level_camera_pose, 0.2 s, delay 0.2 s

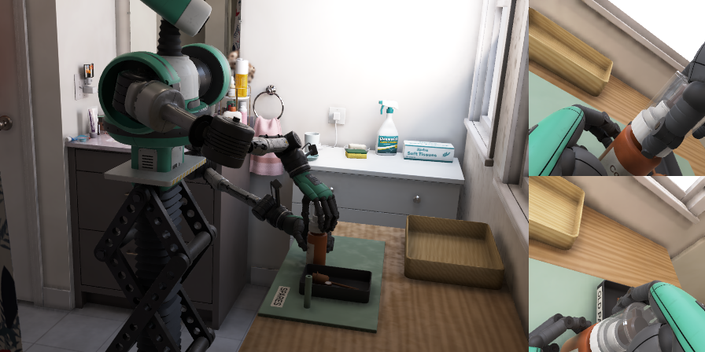R 162 546 1505, 0 100 0, 78 0 -62, 58, tips 15 11 124, 21 85 126, 5 83 125, -12 79 122, -28 82 110. L 162 615 1510, 17 32 -93, -98 0 -18, 45, tips 15 -17 124, 24 -77 125, 6 -77 125, -10 -43 56, -22 -42 51. Base. Camera 1529, 1 27 96, 100 -4 0
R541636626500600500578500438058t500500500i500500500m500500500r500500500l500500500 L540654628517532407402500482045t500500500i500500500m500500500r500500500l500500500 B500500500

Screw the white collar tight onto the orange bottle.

R540636626500600500597500523057t500499500i500498500r500503500l500503500 L540654628517532407402501482029t503457485i498522495m499521494l501501501
